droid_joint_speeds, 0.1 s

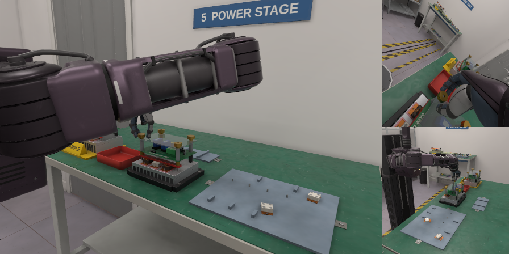R joints 103 28 -102 100 120 -51 -35, 443 44 123, 1 -1 -100, -12 99 -1, 23, tips 10 22 104, 20 58 105, 4 57 105, -9 36 47, -18 35 42. Torso joints 563. Base. Camera -59 -476 324, 80 55 -24, 57 -82 2

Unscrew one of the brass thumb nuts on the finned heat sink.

[0.68, -0.06, -0.76, 0.61, -1.33, 0.77, 2.68, 0.70, 0.000, 0.000, 0.000, 0.000, 0.000, 0.000, 0.000, 0.000, 0.000, 0.000, 0.000, 0.000, 0.000, 0.000, 0.000, 0.001, 0.000, 0.000, 0.00]
